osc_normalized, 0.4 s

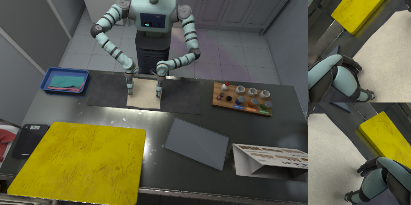R 605 -112 29, 0 0 -100, 100 0 0, 53, tips 13 7 105, 18 72 106, 3 72 106. L 608 89 28, 0 0 -100, -100 0 0, 54, tips 12 -6 105, 17 -72 105, 3 -72 105. Base. Camera 1195 96 1055, -44 -3 -90, -9 100 1

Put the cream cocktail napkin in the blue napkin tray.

[0.000, 0.000, -0.043, 0.000, 0.000, 0.000, -0.32, 0.000, 0.000, 0.000, 0.000, 0.000, 0.000, 0.000, 0.000, 0.000, 0.000, -0.001, -0.043, 0.000, 0.000, 0.000, -0.34, 0.000, 0.000, 0.000, 0.000, 0.000, 0.000, 0.000, 0.000, 0.000, 0.000, 0.000, 0.000]
